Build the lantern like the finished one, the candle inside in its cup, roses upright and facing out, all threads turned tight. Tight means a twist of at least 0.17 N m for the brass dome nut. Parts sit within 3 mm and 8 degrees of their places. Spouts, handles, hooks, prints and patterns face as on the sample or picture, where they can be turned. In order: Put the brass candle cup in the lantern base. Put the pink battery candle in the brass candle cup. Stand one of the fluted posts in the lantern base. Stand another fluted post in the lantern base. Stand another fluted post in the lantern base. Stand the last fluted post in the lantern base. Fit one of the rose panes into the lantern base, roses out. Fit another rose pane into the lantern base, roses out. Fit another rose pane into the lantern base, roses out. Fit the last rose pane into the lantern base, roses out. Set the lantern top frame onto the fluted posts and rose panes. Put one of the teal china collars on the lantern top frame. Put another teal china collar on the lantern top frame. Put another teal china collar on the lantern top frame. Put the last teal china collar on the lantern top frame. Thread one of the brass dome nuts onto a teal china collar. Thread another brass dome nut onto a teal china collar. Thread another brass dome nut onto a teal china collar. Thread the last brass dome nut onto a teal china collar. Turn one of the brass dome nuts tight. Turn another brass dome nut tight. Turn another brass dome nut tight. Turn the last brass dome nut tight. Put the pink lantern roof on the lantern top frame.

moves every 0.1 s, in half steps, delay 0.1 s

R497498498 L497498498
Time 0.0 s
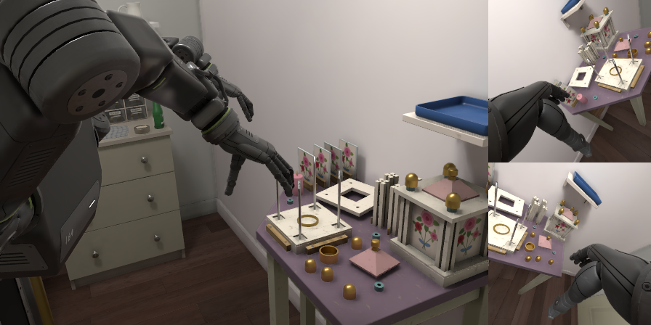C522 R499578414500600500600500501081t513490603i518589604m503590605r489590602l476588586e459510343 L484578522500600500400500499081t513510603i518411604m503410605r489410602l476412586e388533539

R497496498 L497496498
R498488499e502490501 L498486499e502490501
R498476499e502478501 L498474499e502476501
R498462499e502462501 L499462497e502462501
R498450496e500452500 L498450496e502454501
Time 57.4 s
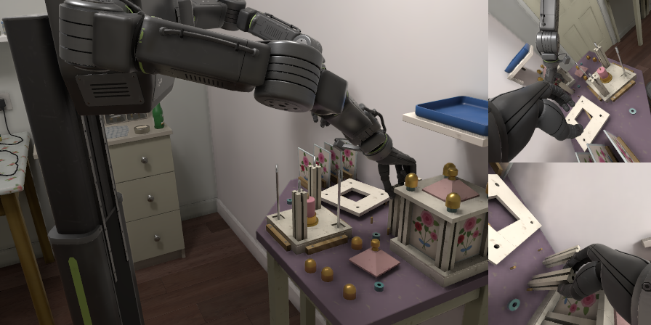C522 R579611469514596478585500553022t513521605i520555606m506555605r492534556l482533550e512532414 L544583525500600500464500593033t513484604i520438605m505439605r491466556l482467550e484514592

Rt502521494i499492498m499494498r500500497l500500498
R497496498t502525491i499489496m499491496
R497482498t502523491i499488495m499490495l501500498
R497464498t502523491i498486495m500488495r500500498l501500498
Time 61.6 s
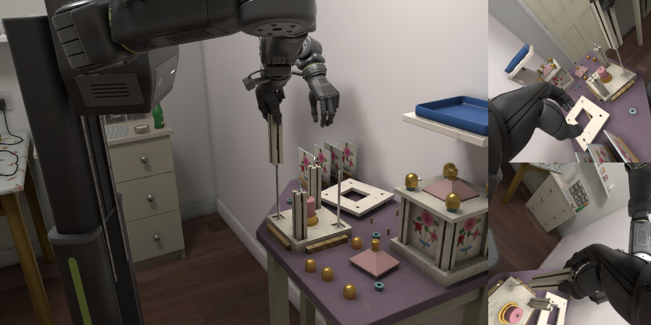C522 R511568483524597511461499592018t513524604i520554605m506554605r492536547l482535543e506500388 L544583525500600500464500593033t513484604i520438605m505439605r491466556l482467550e484514592

R497510498
R497508498
hold
hold
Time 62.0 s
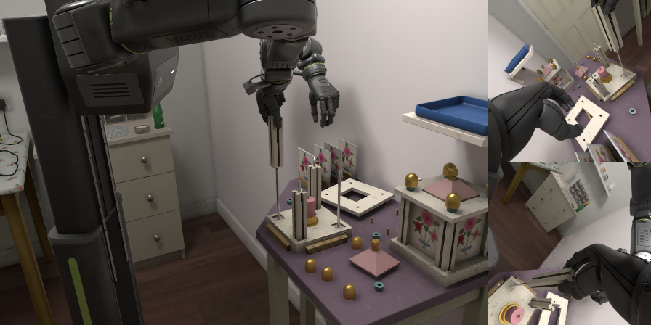C522 R511570483524597511461499592018t513524604i520554605m506554605r492536547l482535543e507501388 L544583525500600500464500593033t513484604i520438605m505439605r491466556l482467550e484514592

hold
hold
R497512498
R497530498
R497556498
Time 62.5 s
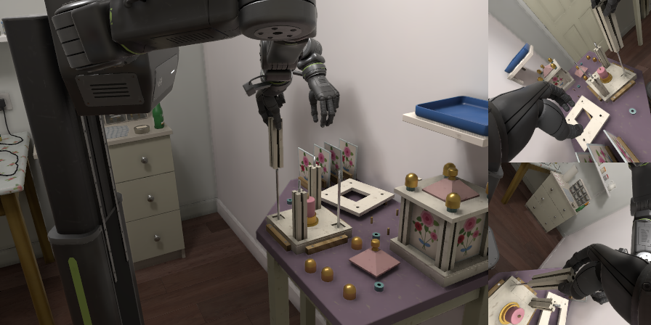C522 R511571483524596511461499592018t513524604i520554605m506554605r492536547l482535543e507502388 L544583525500600500464500593033t513484604i520438605m505439605r491466556l482467550e484514592

R498578499
R498592499497500508500e513554520
R499600497495500516500e513560528
R500600500490500522500e512564532
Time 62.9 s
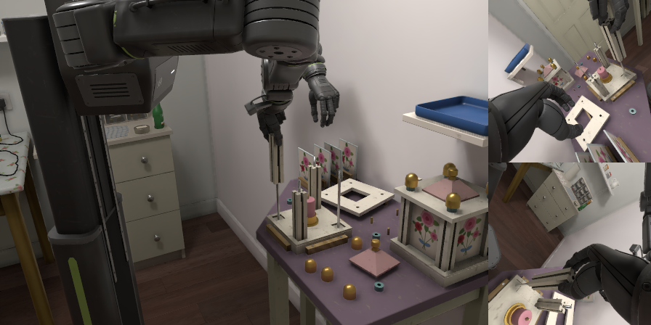C522 R511582483523597511461499592018t513524604i520554605m506554605r492536547l482535543e508509390 L544583525500600500464500593033t513484604i520438605m505439605r491466556l482467550e484514592

R500598500489500524500e508574532
R498586499493500514500e504564524
R497570498498500503500e501548517
R497550498i498488496m499490496e499530509
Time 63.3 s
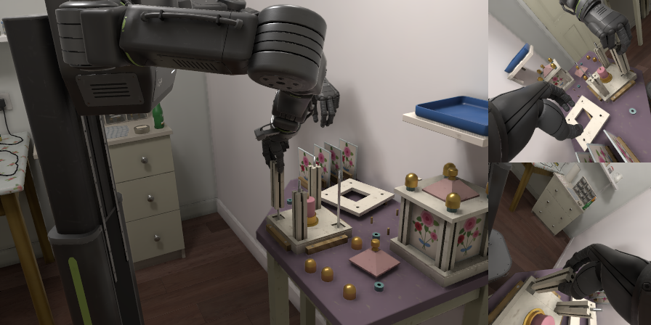C522 R511599483511599505461499592018t513524605i520554605m506554605r492536547l482535543e510520395 L544584525500600500464500593033t513484604i520438605m505439605r491466556l482467550e484514592

R497532498e498522506
R497516498501500498500e499510502
hold
hold
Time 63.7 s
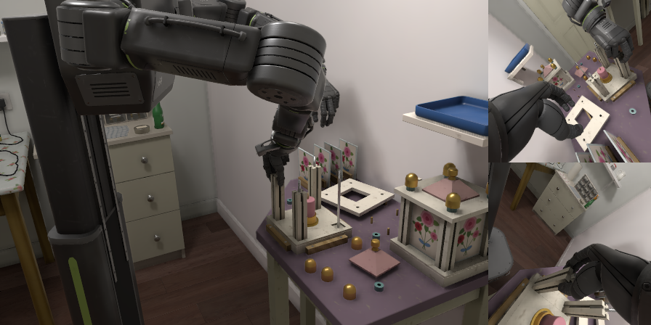C522 R511606483511599506461499592018t513524605i520554605m505554605r492536547l482535543e510524396 L544583525500600500464500593033t513484604i520438605m505439605r491466556l482467550e484514592

hold
Rt503518494i499491497m499492497 L507502490501500498500t500501500i500498500m500498500
R498498499t501506498i500497499m500497499 L517506478501498496500
R498486499t500499500i500501500m500501500 L538514456502494494500
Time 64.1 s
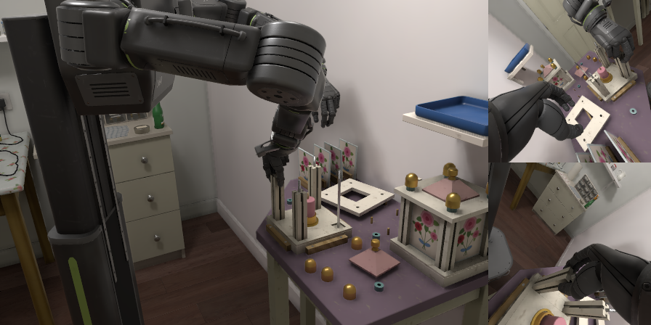C522 R511606483512599506461499592018t513523605i520554605m505554605r492536547l482535543e510524397 L545584524500600500464500593034t513484604i520437605m505438605r491466556l482467550e485514592

R498466496t500499500i500501500 L558520437504492491500
R498434484500506500500t500499500i500502500m500502500 L573524421505490489500e587498430
R499410468499512502500t500498500i500502500m500502500 L581526412506488487500e590498418
R497404438501522503500t500494500i500505500m500505500r500500501l500500501 L585528407507488486500
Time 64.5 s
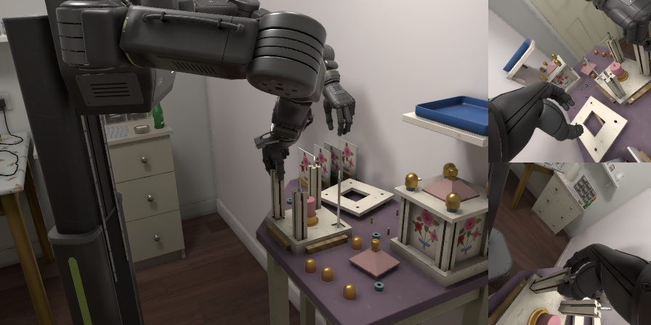C522 R511599482512599505463499593024t513521605i520558606m505558605r492536547l482535543e510521395 L555588514505600502460500591035t513484604i520436606m505437605r491466556l482467550e494514585

R499410411499532504500t500495500i500505500m500505500r500498503l501498502e454428405 L587528404507488486500
R496426390498542506500t500497500i500503500m500503500r500499505l500499504e437436392 L587528404508488484500
R498440379497546508500r500499503l500499503e421448386 L589528405507486483500
R497454374497548508500r500500502e407466386 L589528405507486483500
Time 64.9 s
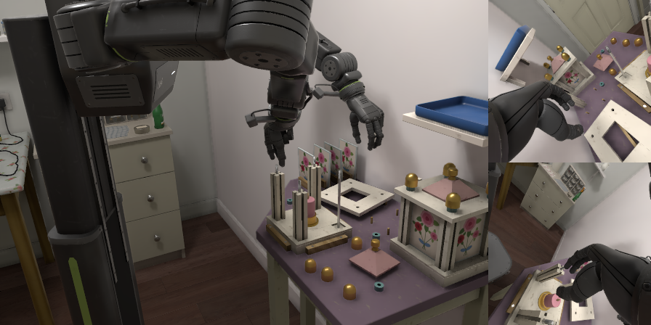C522 R511585467510599503481499598033t513517605i520562606m505562605r492534551l482533546e503509381 L570593499511599507453499588035t513484604i520436606m505437605r491466556l482467550e508516569

R497468374499548509500r500500502l500500501 L587530407507488486500
R497478374500548507500l500500501e381512393 L585530410507488486500
R500488373500548507500l500500501 L578526417506488487500
R498498372500550507500r500500503l501500503e367534415 L557528439505492489500
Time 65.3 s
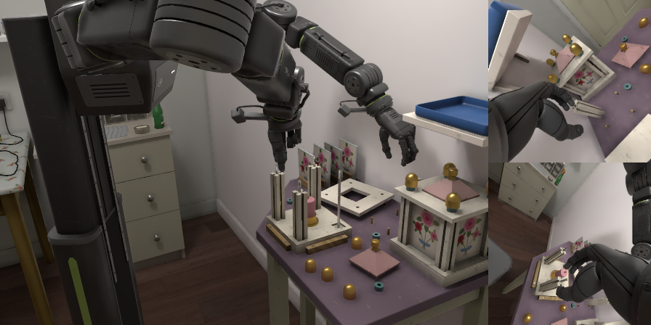C522 R512580446506600501508499600033t513516605i520562605m505562605r492534553l482533547e487505362 L585598484518598512447499585035t513484604i520436606m505437605r491466556l482467550e518520549

R498506372500550507500e365536428 L533528464503494492500
R497514376500548507500 L514520485
R499518385500544507500
R498518408498534506500
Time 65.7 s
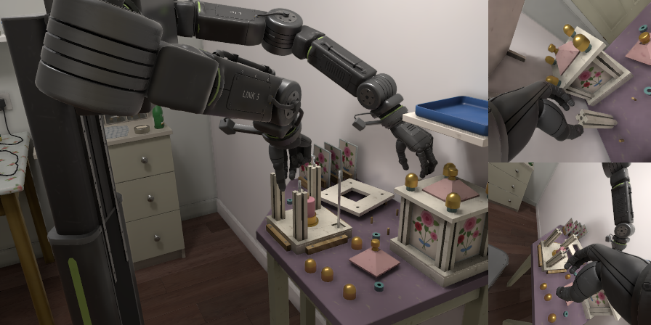C522 R512581425503600501535498594033t513516605i520562605m505562605r492534556l482533550e464511349 L591602478521597514444500583035t513484604i520436606m505437605r491466556l482467550e520526536

R500514435499524504500
R500508464499514502500
hold
hold
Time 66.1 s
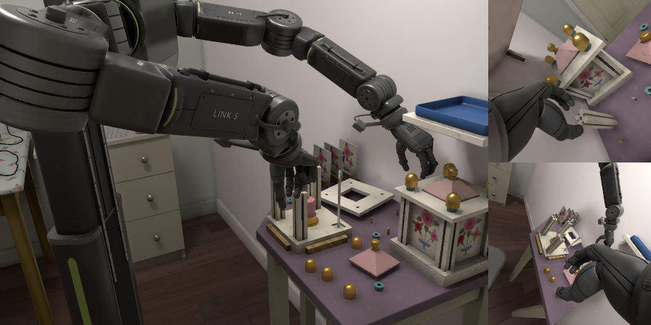C522 R512583414500600501548499588033t513516605i520562605m505562605r492534556l483533550e452513345 L591602478521597514444500583035t513484604i520436606m505437605r491466556l482467550e519526535

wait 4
R498498503
R498498506 L497498505
hold
hold
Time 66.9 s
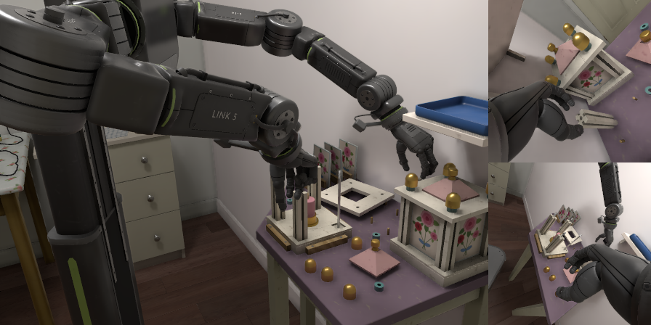C522 R512583414500600500548500588033t513516605i520562605m505562605r492534556l483533550e451513345 L591602478521597514444500583035t513484604i520436606m505437605r491466556l482467550e519526535

hold
R498500503
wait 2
L496506502
L498518503
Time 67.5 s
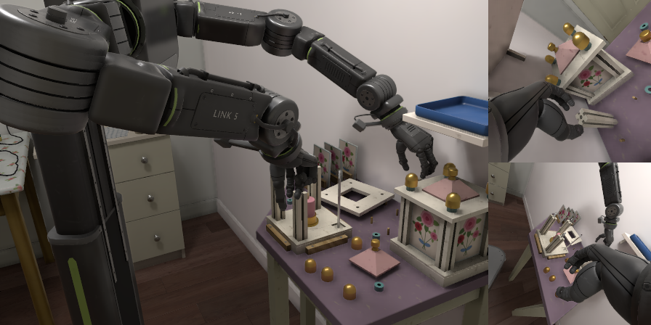C522 R512583414500600500548500588033t513516605i520562605m505562605r492534556l483533550e452513345 L591602478521597514444500583035t513484604i520436606m505437605r491466556l482467550e519526536

L498532503
L498540503
L496538502
L496530502
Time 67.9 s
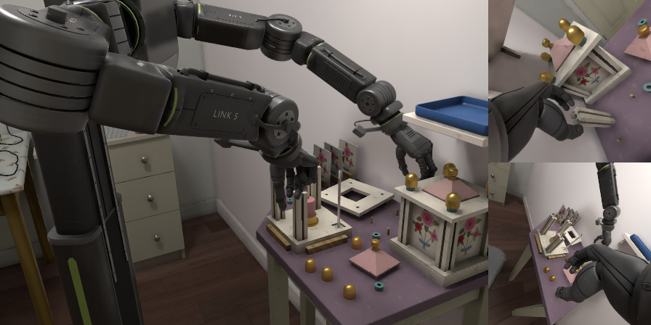C522 R512583414500600500548500588033t513516605i520562605m505562605r492534556l483533550e452513345 L592607479521597514444500583035t513484604i520436606m505437605r491466556l482467550e519530534

L496518502
L496508502
hold
Lt500498500i500503500m500502500
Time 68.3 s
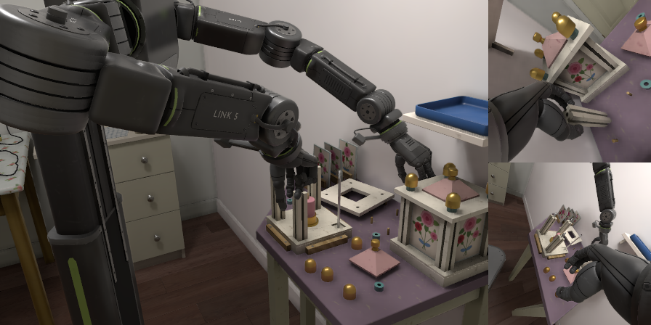C522 R512583414500600500548500588033t513516605i520562605m505562605r492534556l483533550e452513345 L591611479521597514444500583035t513484604i520436606m505437605r491466556l482467550e518533532

Lt500492500i500508500m500507500
Lt500493500
Lt500493499i500503499m500503499r500500499
Lt499500500i500502500m500501500r500501500
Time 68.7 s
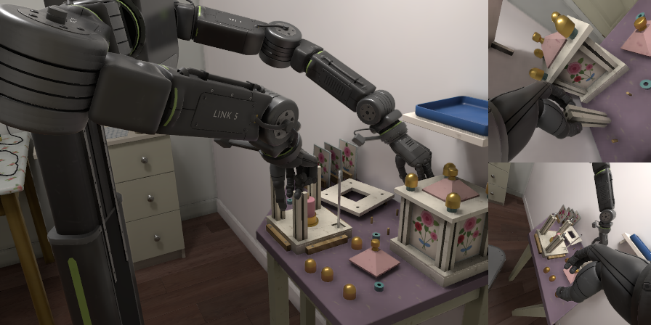C522 R512583414500600500548500588033t513516605i520562605m505562605r492534556l483533550e452513345 L591611479521597514444500583024t513479604i520443606m505442605r491466556l482467550e518533532

Lt500501500i500505500m500504500
Li500499500
Li500498500m500504500
Lt501491498i500504499m500501499
